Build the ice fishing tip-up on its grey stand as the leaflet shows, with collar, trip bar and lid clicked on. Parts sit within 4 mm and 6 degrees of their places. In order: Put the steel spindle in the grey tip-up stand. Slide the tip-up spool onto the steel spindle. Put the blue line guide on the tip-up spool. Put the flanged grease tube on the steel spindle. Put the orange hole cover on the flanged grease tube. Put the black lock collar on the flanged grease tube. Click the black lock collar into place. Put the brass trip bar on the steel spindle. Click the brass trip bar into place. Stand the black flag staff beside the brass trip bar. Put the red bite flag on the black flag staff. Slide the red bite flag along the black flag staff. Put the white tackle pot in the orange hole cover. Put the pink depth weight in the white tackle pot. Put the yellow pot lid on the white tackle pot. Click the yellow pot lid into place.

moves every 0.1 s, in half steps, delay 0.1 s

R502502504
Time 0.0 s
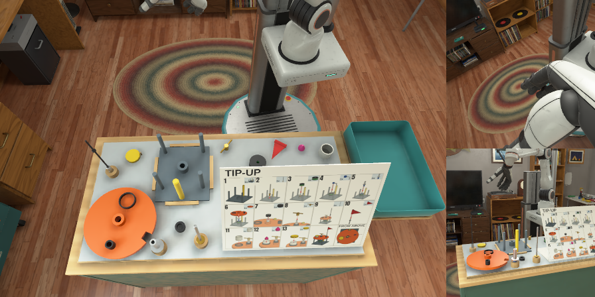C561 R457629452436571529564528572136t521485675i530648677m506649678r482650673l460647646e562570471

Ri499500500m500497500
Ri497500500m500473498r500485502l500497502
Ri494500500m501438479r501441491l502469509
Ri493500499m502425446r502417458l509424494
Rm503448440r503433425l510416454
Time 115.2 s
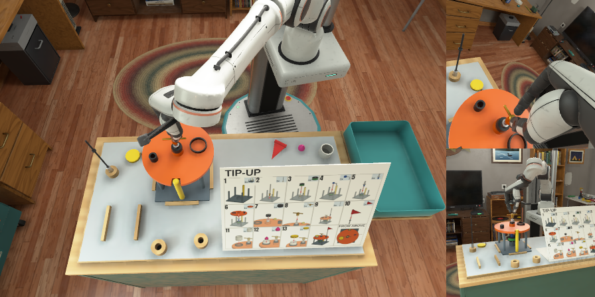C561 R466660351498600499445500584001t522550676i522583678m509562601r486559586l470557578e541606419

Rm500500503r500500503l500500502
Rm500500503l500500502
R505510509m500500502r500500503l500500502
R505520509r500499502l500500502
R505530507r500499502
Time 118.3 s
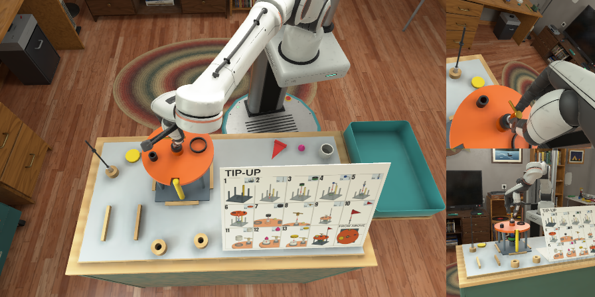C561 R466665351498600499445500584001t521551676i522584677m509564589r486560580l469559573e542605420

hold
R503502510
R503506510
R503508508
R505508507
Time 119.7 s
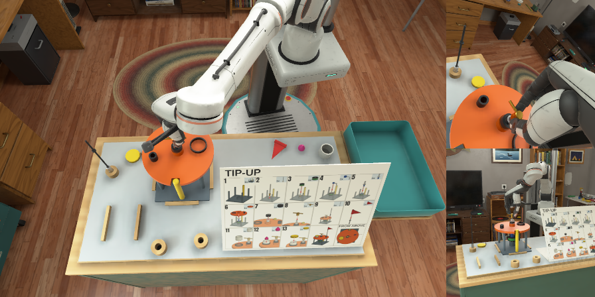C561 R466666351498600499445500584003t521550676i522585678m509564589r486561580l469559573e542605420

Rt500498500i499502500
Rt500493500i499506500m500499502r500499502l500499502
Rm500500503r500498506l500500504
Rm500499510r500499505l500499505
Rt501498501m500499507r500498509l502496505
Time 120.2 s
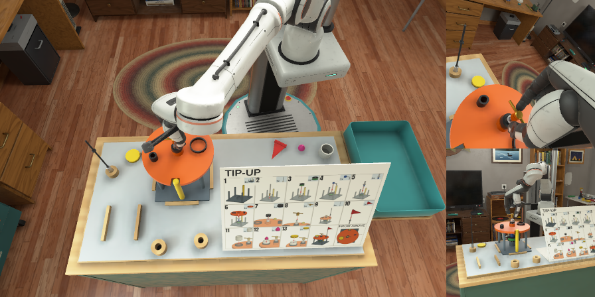C561 R466666351498600499445500584013t521543676i521591678m510563591r486559584l469559576e542605420

Rm500497507l501497505
Rt500499500m499498506r500499506l501499505
Rl500501504
Rl500500503
Rm500501502r500500501
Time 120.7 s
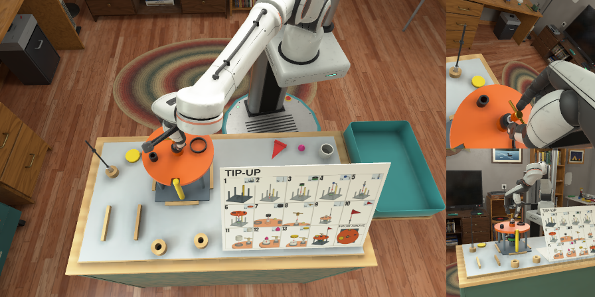C561 R466666351498600499445500584013t521541676i522592678m509560602r486557593l469556584e542605420

R503498508t500498500i500502500
R505478509m500501502l501500500
R505456511t500496500i500504500m500501502
R506444513t500495500i499504500m500501502
R504450514498498500500
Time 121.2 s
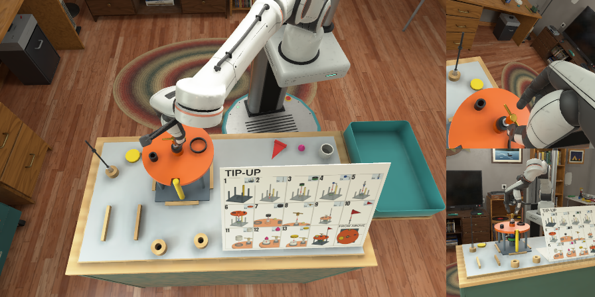C561 R466658352497600499445500584020t521537676i522596678m509561605r486557594l470556584e542605420

R497466512498494500500
R491480513496492500500i500501500
R485492512494490503500
R481496512493488505500
R477500511491486505500
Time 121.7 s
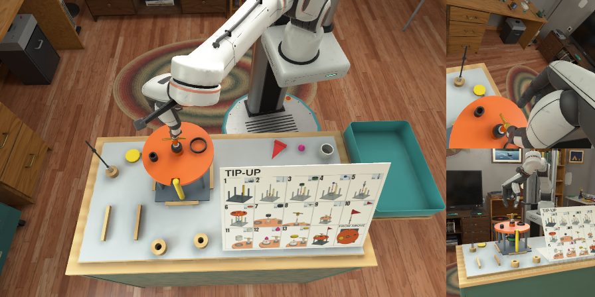C561 R463652352497600495440502580023t521535676i521598678m509562606r486557594l470556584e542602423

R475500509489486505500
R473498507487486506500
R471498507487484506500
R469498510487482506500
R469498510487482506500
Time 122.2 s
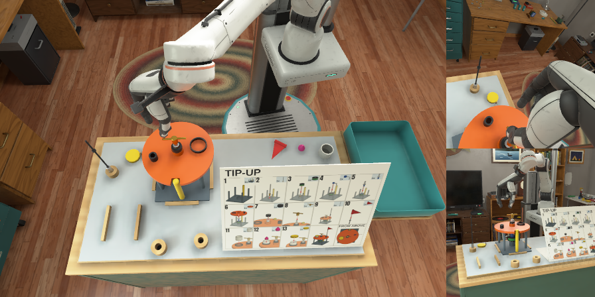C561 R455651353494599485429507570023t521535676i521598678m509562606r486557594l470556584e544593431

R467496510487482506500
R465498508487482506500
R465498508485482506500
R465498510485482508500
R461496513485480508500
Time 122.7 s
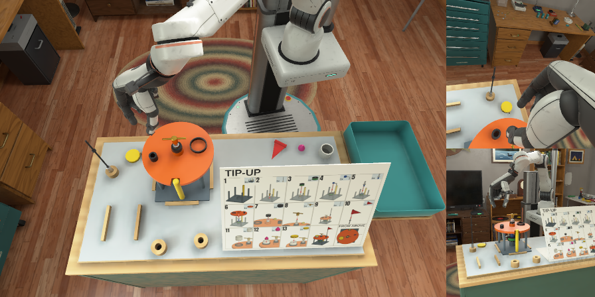C561 R445651353494596472418511555023t521535676i521598678m509562606r486557594l470556584e544586440

R461498511485480506500
R459500511485480506500
R459500509485478508500
R457498509485476508500
R457498511485478506500
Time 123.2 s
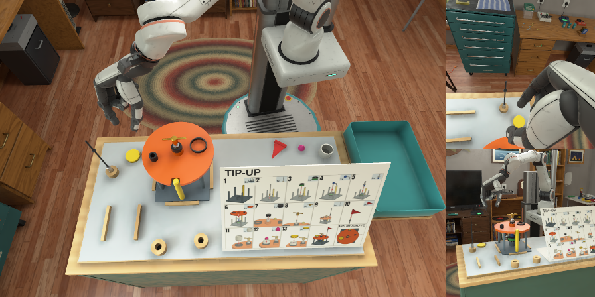C561 R434650354496591459407512536023t521535676i521598678m509562606r486557594l470556584e543583448

R457498511483480506500
R459500511485480508500
R463498510487482508500
R467498508487484506500
R469500508486484504500
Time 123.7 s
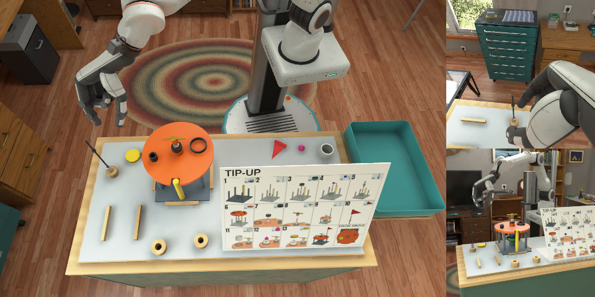C561 R423649355501585448402511516023t521535676i521598678m509562606r486557594l470556584e539583453

R471502507489486505500
R473500509491488505500
R475500509490488503500
R475500509490488503500
R475502507490488503500
